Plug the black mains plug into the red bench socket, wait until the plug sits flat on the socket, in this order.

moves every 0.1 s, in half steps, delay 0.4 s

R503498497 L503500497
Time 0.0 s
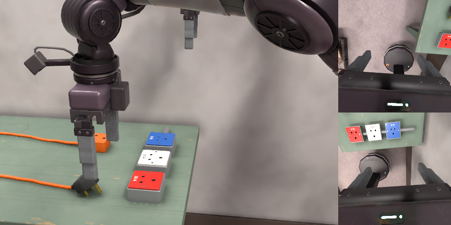C523 R516567519500600500515500599110e591500503 L473581394500600500516500599110e532511346

hold
R503502501
R504508507501500502500
R509514514499500503500
R511520520499498504500e508520529
R512528521498498507500e513528538
R510534524498498507500e516534541
R511540526498498507500e517540543
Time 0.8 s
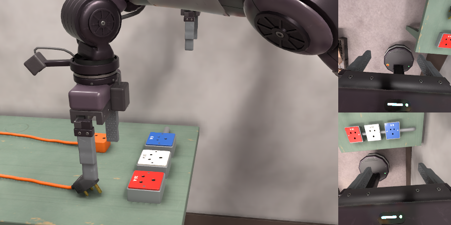C523 R516569520499600500515500599110e591501504 L473581394500600500516500599110e532511346

R510546524497498510500e522546545
R507552521498498511500e526554546
R506556517498498513500e526562546
R503558514497498516500e528568545
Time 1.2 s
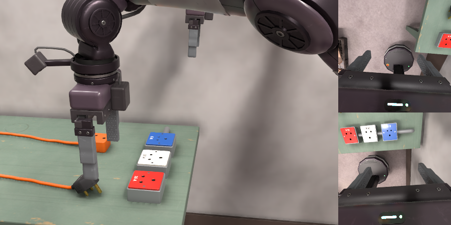C523 R518576526494600498514503599110e596507512 L473581394500600500516500599110e532511346

R496558508497498516500e528576543
R492558501498500518500e524582538
R489560493496500520500e526590533
R484554484496500520500e522590526
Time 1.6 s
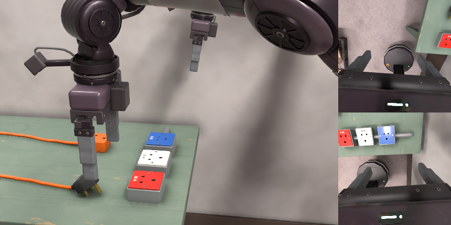C523 R519590531484599495511507599110e604523525 L473581394500600500516500599110e532511346

R480548479497502522500
R476544474495504523500
R474536469495504523500
R474530467497504522500
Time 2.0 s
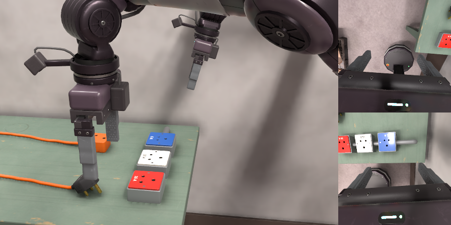C523 R516602531471596492510511599110e609538532 L473581394500600500516500599110e532511346

R474522467497504522500
R476516466494506521500e505574490
R476510468494508519500e502570487
R477506470495506516500e499562485
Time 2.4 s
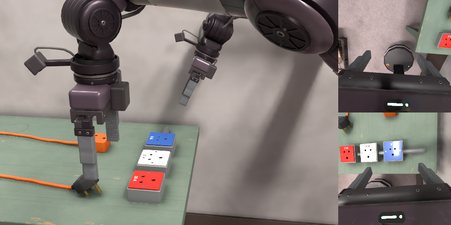C523 R509612524453588490510516598110e614565534 L473581394500600500516500599110e531511346

R480502473497506516500e494556483
R485500475498506513500e495546485
R488498479497504510500e494536487
R492496484496504508500
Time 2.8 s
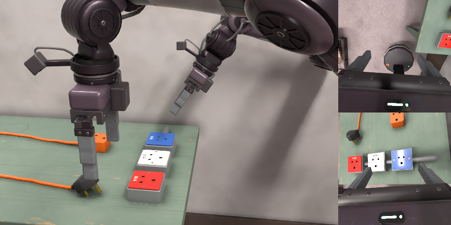C523 R504615519442581490512521597110e614578532 L473581394500600500516500599110e532511346

R494496489
R500498494499502503500
R501498497501500502500
hold
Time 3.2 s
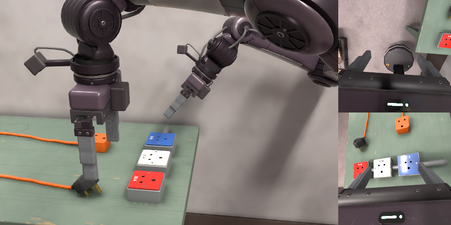C523 R500615514435575490514525596110e614589529 L473581394500600500516500599110e532511346

hold
hold
hold
R505496496
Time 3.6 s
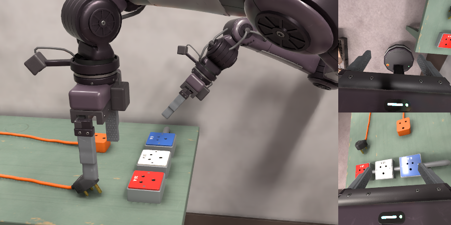C523 R499615513433574490515526596110e614591528 L473581394500600500516500599110e531511346

hold
R505498496
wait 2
R485500482501500496496e472480512
R469502466501502491500
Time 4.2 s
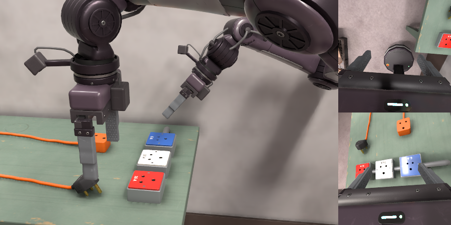C523 R500615513433574490514526596110e614591528 L473581394500600500516500599110e531511346

R465502465502504489491
R465504465504504488500
R462504462504502488500
R460504457502500487500e403518476
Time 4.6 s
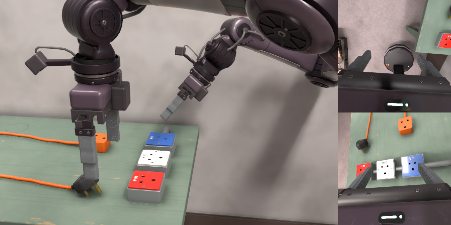C523 R497615510435575491515525596110e612589529 L473581394500600500516500599110e531511346

R457504454502500487495e409486482
R454504452504502486500e414454489
R453502450506502485500e413442486 L503498497
R446504447505502484495e406444471
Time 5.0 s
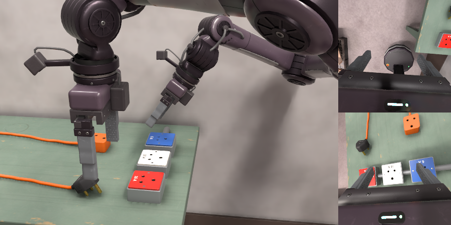C523 R488617503443582494520521596101e595587529 L473581394500600500516500599110e532511346

R436508437503502484500e392442450
R427512430504502482494e388442433
R425514430506504481500e387446412
R431518435506504481496e400458399
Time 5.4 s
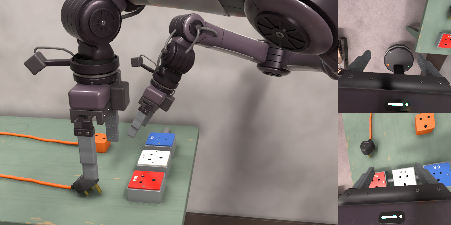C523 R476619491454589497524515596091e570577524 L473581394500600500515500599110e532511346

R442524442504502480500e411462387
R452528451504502480497e424460378 Le496504508
R465528465505502484500e443468382 Le494504508
R475528477504502488500e458482383
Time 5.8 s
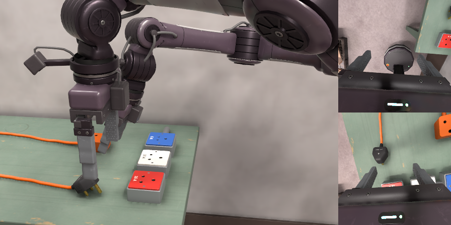C523 R461622478466594501528509596081e552567512 L473581394500600500516500599110e532511346

R485518488502502493500e473494410
hold
hold
hold
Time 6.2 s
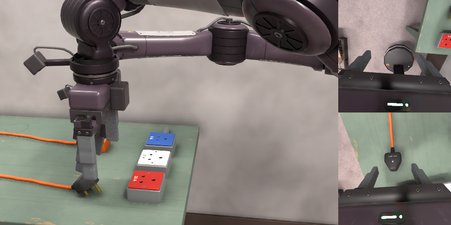C523 R450628469480598505530501595078e536559487 L473581394500600500516500599110e532511346

hold
hold
hold
R508502499
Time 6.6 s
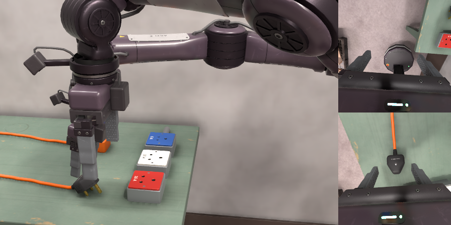C523 R449630468482598505531500595078e533557477 L473581394500600500516500599110e532511346

hold
hold
R506498498
hold
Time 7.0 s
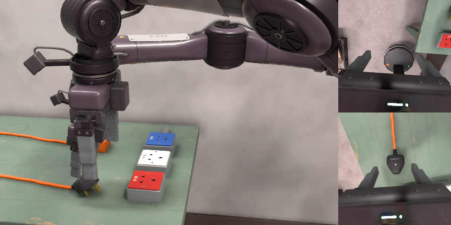C523 R449630468482598505531500595078e533558478 L473581394500600500516500599110e532511346

R506502498
R503518501
R499534503
R497546503
R498548505502500499500
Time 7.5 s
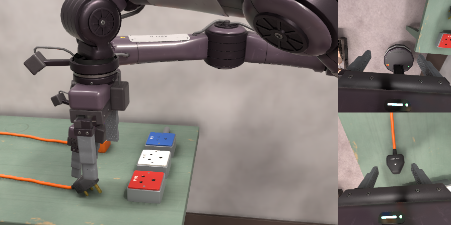C523 R449630468482598505531500595078e533558478 L473581394500600500516500599110e532511346

R501536502
R504520499
hold
R509500501
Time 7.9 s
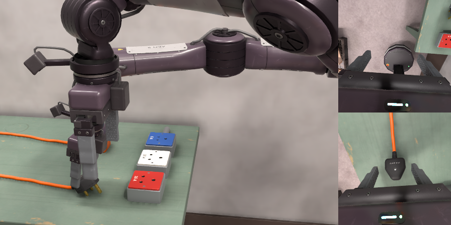C523 R447639469483598505531500595078e532561475 L473581394500600500516500599110e532511346

R509498501501500502460
R510498499500500500460
R511498501500500500460
hold
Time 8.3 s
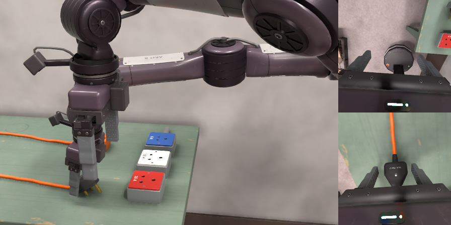C523 R446643469483598506531500595078e532564467 L473581394500600500516500599110e532511346

R511498501500500500460
R511498501500500500460
R510498499500500500490
R510498499500500500490
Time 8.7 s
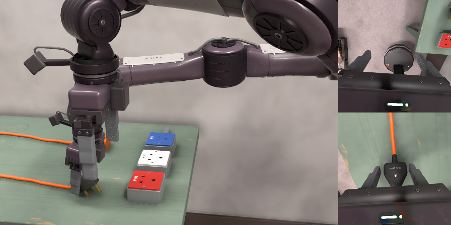C523 R446643469483598506531499595060e531565467 L473581394500600500516500599110e532511346

R510498499501500502490e499502509
Re499500515
hold
hold
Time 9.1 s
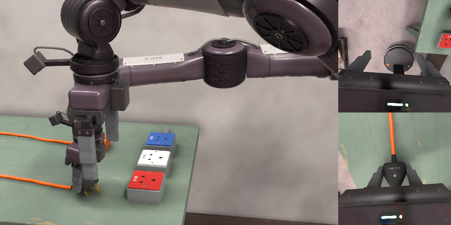C523 R446643469483598506530499595051e531565466 L473581394500600500516500599110e532511346

hold
hold
R515486499501500504500
R517468500501498508500
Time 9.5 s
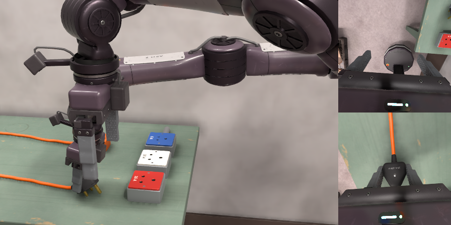C523 R446643469482598506531499595051e532564468 L473581394500600500516500599110e531511346

R518456504502496512500
R525454500503496514500e526484576
R532454495504494518500e532484580
R537456496505494520500
R547464496505494521500
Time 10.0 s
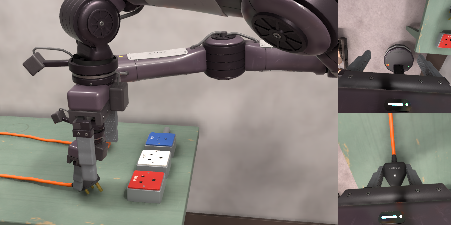C523 R448639469478597507530500595051e535563484 L473581394500600500516500599110e531511345

R560472496505492526500
R573478496505490528500
R583482495508490529500
R587488494508492529500
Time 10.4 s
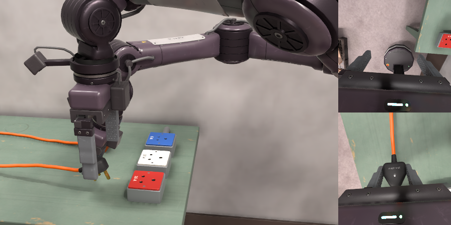C523 R453631469466594509527500596051e541560498 L473581394500600500516500599110e532511346

R578494492505492528500
R563500493505492521500
R545510495505494513500
R524510496503498508500
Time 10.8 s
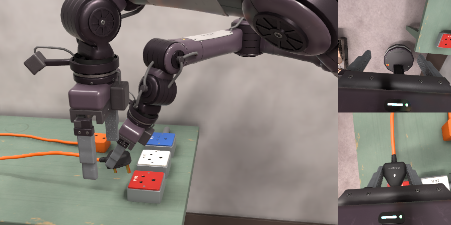C523 R469626469447584511520500598051e556562515 L473581394500600500516500599110e532511346

R511504496
hold
hold
R501496497499500503500
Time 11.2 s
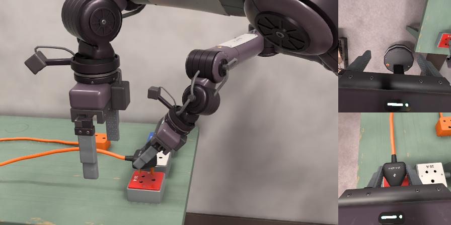C523 R482626468434574511515500599051e568565524 L473581394500600500516500599110e532511346

hold
R501498497
R496498495501498504500
R494498494
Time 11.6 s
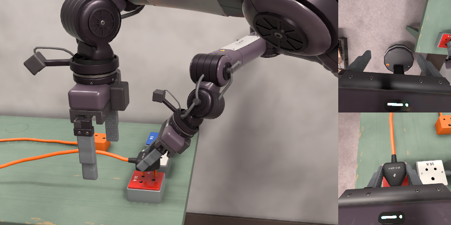C523 R484627468433573511516500599051e569565525 L473581394500600500516500599110e531511346

R499502496
R501506497
R502508499
R502508499
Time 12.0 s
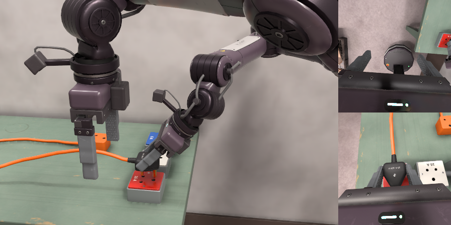C523 R483627468432572510515500599051e569566525 L473581394500600500516500599110e531511346

R502510499
R503514497
R505514496501500502500
R507516496
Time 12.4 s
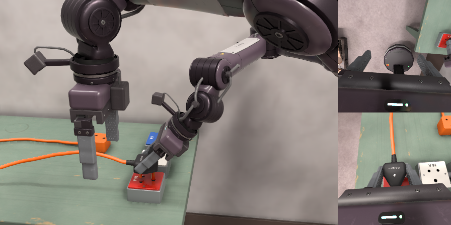C523 R482629468432572510515500599051e569566525 L473581394500600500516500599110e532511346

R509516497
R511518496
R511522496
R509518495
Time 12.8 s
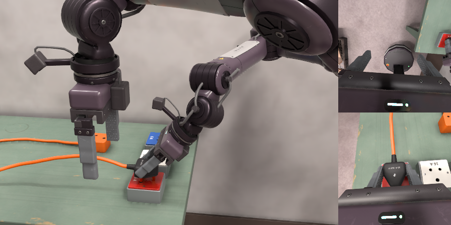C523 R483632468431572511515500599051e570568525 L473581394500600500516500599110e531511346

R505508496500500494500
R501506497499500492500
R503504497
hold
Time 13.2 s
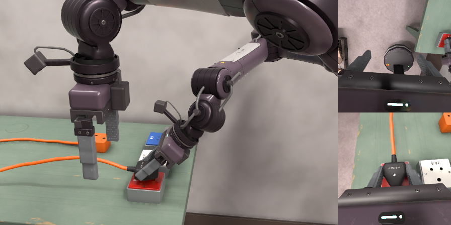C523 R483633468430570511515500599051e571569525 L473581394500600500516500599110e531511346

hold
R503502497499500498515
R503502497499500498511
hold
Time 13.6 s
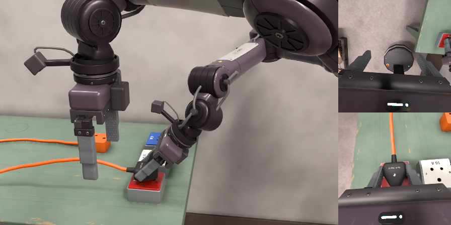C523 R482634468432573511515499599051e569569525 L473581394500600500516500599110e531511346

hold
hold
R504498499
R504488499
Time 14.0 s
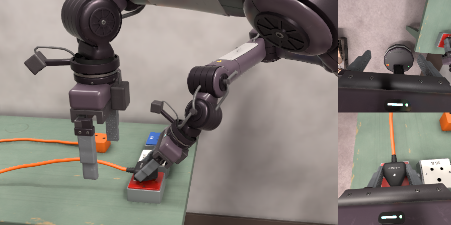C523 R482634468433573511515500599055e569569524 L473581394500600500516500599110e532511346

R506470498
R511458496e496480499
R521462495499500498500
R522472497
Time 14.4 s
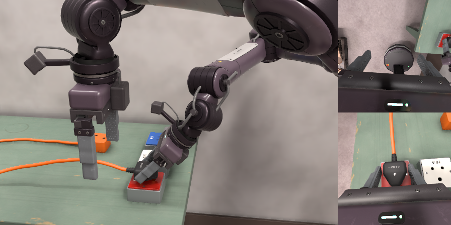C523 R483634468433573511515500599062e569569524 L473581394500600500516500599110e532511346

hold
hold
hold
R501498497500500500460
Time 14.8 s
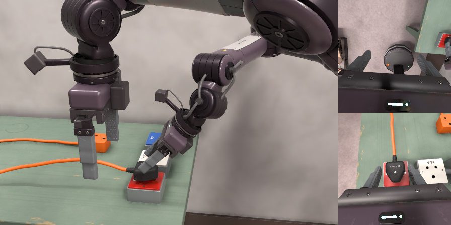C523 R486626467433574510515500599062e569565525 L473581394500600500516500599110e531511346

R503498497500500500460
R503498497500500500460
R501498497500500500460
R501498497500500500470
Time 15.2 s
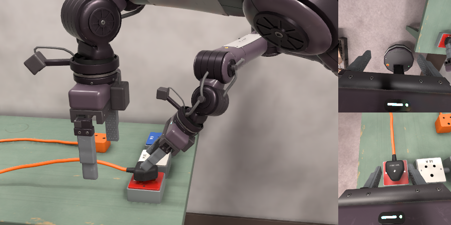C523 R486626467434574510515500599062e569565525 L473581394500600500516500599110e531511346

hold
R502498499
hold
hold
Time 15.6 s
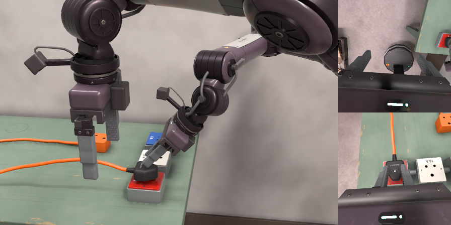C523 R486626467434574510515500599022e569565525 L473581394500600500516500599110e531511346

hold
R501502497
R501508497
R503512497
R503514497
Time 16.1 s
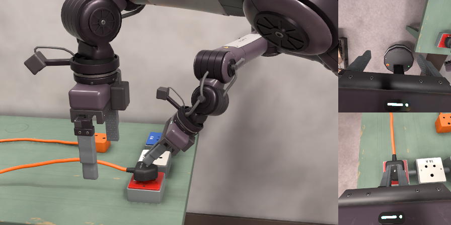C523 R486626467434574510515500599013e570565525 L473581394500600500516500599110e531511346

R501514497
R504518499
R504524499
R504532499501500496500
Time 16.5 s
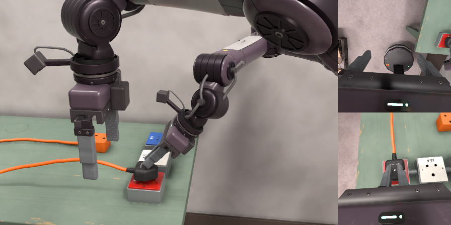C523 R486628467434574510515500599013e570566525 L473581394500600500516500599110e531511346

R504538499
R502538499
R503538501
hold
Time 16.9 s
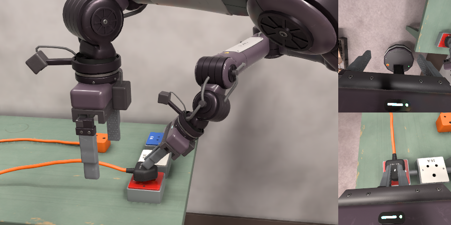C523 R486628467432572510516500599013e570566525 L474581394500600500516500599110e531511346

hold
hold
R502508499
R502486499500500494527
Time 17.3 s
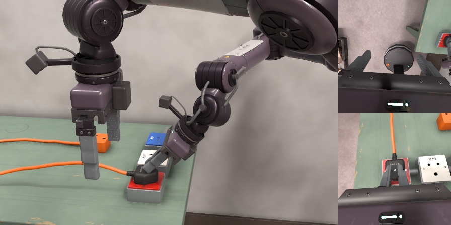C523 R486630467432572511516500599014e570568525 L474581394500600500516500599110e531511346

R502458499e489478498
R504436499500500500540e490470497
R507430496500500500540
R503438497500500500540 L505498496
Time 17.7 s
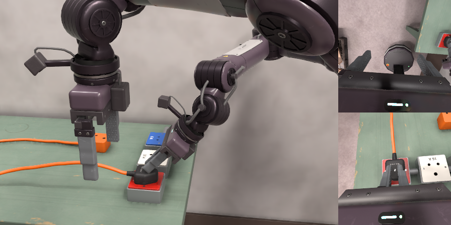C523 R486630467433574510515500599013e570568525 L473581394500600500515500599110e531512347

R499464498500500500534
R499488498
hold
hold
